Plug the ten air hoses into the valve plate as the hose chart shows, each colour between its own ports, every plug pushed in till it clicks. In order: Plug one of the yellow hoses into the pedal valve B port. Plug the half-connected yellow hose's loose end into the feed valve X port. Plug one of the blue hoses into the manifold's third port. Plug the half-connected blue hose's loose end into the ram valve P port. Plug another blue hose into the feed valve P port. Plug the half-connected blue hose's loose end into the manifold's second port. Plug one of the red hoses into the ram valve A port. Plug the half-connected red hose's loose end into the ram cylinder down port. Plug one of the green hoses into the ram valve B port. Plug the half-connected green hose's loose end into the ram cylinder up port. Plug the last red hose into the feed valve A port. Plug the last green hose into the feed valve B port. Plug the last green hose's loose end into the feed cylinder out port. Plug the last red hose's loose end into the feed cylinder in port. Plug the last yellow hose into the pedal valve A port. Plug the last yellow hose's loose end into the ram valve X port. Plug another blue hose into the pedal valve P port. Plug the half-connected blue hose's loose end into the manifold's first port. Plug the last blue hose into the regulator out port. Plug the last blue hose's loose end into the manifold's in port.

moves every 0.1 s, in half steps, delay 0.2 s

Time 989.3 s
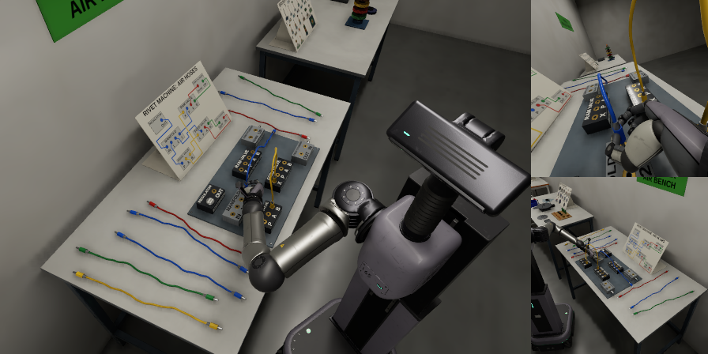C549 R493758465440547565577513562002t514528589i517547592m506538552r492536547e512707354

hold
hold
hold
hold
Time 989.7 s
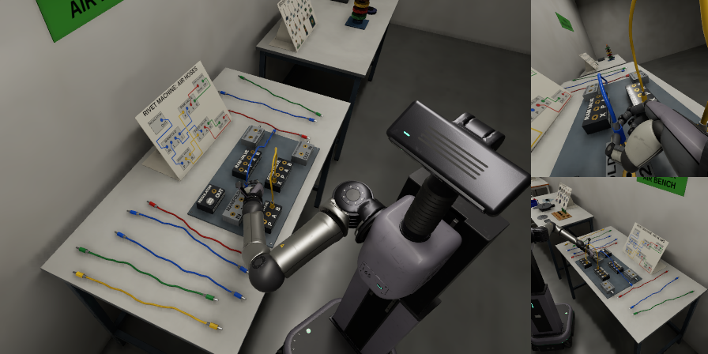C549 R493758465440547565577513562002t514528589i517547592m506538552r492536547e512707354

Rt503511496
hold
hold
hold
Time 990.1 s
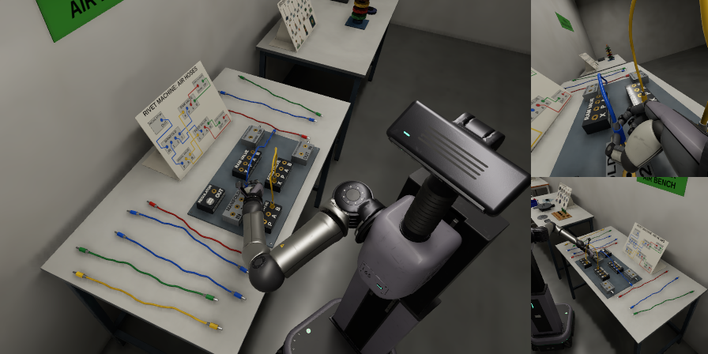C549 R493758465440547565577513562002t515528589i517547592m506538552r492536547e512707354

hold
hold
hold
hold
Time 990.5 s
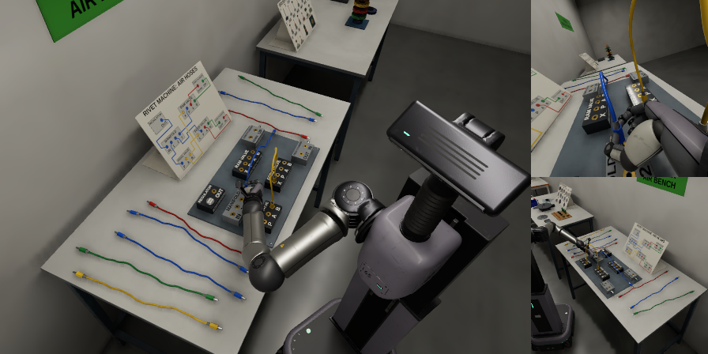C549 R493758465440547565577513562002t516528590i517547592m506538552r492536547e512707354

hold
hold
hold
hold
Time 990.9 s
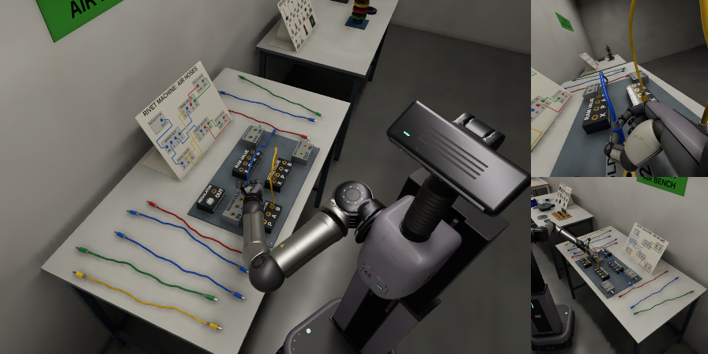C549 R493758465440547565577513562002t516528590i517547592m506538552r492536547e512707354

R504496505505500496500
R503498506507500492500
R501504505
R499510502
